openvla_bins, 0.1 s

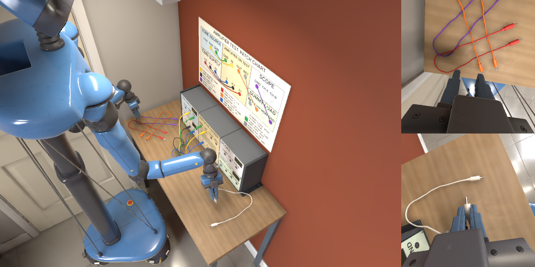R 65 306 1337, 13 90 40, -95 24 -22, 11. L -390 -121 1678, 12 61 78, 51 64 -58, 30. Base. Camera 1318, 0 -67 -74

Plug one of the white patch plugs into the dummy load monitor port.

128 123 131 128 110 108 0 128 128 128 128 128 128 82 128 128 128
